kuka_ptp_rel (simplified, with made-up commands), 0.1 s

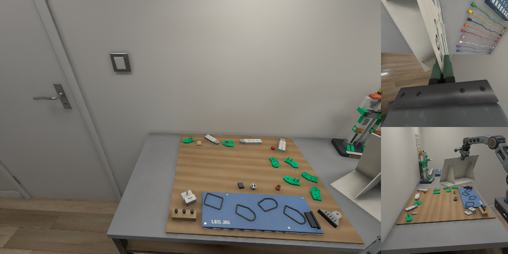R joints 60 32 61 -1 57 91, 376 -543 243, 24 -43 -87, 42 -76 50, 3. Torso joints 356. Base. Camera 28 172 622, 82 6 -57, 7 -100 0

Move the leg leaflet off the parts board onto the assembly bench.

PTP_REL {A1 0.00, A2 0.17, A3 -0.10, A4 -0.06, A5 -0.02, A6 0.05}
GRIP(34.8)
